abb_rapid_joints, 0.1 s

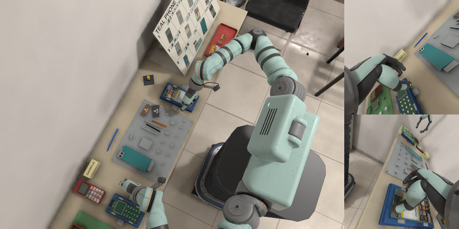R joints 54 62 -44 123 102 -74 18, 417 -116 26, -9 2 -100, 36 93 -1, 27, tips 13 12 91, 13 67 91, 5 36 62. L joints 67 99 -52 131 89 -72 80, 469 309 120, 0 0 -100, -100 0 0, 30, tips 12 -18 104, 20 -61 105, 5 -61 105. Torso joints 195. Base. Camera 307 298 1257, 13 -26 -96, -91 -42 0
T_ROB_R: MoveAbsJ [53.7,62.1,-43.5,123.5,102.4,-73.5,17.7], vmax, fine, tool0;
T_ROB_R: g_MoveTo 27.4;
T_ROB_R: Set_thumb [13.1,11.6,90.7];
T_ROB_R: Set_index [13.1,66.8,91.5];
T_ROB_R: Set_middle [5.3,36.2,62.1];
T_ROB_L: MoveAbsJ [66.7,99.5,-52.0,130.6,89.0,-72.2,80.2], vmax, fine, tool0;
T_ROB_L: g_MoveTo 30.4;
T_ROB_L: Set_thumb [12.4,-17.9,104.5];
T_ROB_L: Set_index [19.9,-61.0,105.1];
T_ROB_L: Set_middle [5.2,-60.9,105.0];
Set_torso [195.1];
Set_base [0.0,0.0,0.0];

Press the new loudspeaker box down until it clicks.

T_ROB_R: MoveAbsJ [53.5,63.6,-44.3,127.6,94.4,-72.8,31.1], vmax, fine, tool0;
T_ROB_R: g_MoveTo 27.1;
T_ROB_R: Set_thumb [13.3,11.3,90.7];
T_ROB_R: Set_index [13.3,66.8,91.5];
T_ROB_R: Set_middle [5.3,36.2,61.9];
T_ROB_L: g_MoveTo 30.6;
T_ROB_L: Set_thumb [12.5,-18.2,104.5];
T_ROB_L: Set_index [20.3,-61.6,105.1];
T_ROB_L: Set_middle [5.2,-61.0,104.9];
Set_base [0.0,-0.1,0.0];
